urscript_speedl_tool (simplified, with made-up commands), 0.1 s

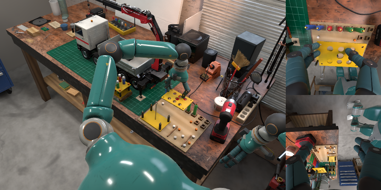R 341 746 478, -25 94 22, -67 0 -74, 110, tips 0 -64 146, 12 63 147, -12 63 147. L 168 764 828, 0 100 2, 75 1 -66, 66, tips 0 40 146, 12 -43 147, -12 -43 147. Base. Camera 1735, 0 69 73, 100 0 0

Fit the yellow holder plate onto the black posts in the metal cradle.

right: speedl(in_tool([0.000, 0.000, 0.000, 0.00, 0.00, 0.00]), a=5)
right: rq_move(33)
right: set_thumb([0.000, 0.000, 0.000])
right: set_index([0.000, 0.000, 0.000])
right: set_middle([0.000, 0.000, 0.000])
left: speedl(in_tool([-0.097, -0.065, -0.159, 0.00, 0.00, 0.00]), a=5)
left: rq_move(152)
left: set_thumb([0.000, 0.000, 0.000])
left: set_index([0.000, 0.000, 0.000])
left: set_middle([0.000, 0.000, 0.000])
set_base([0.000, 0.000, 0.00])
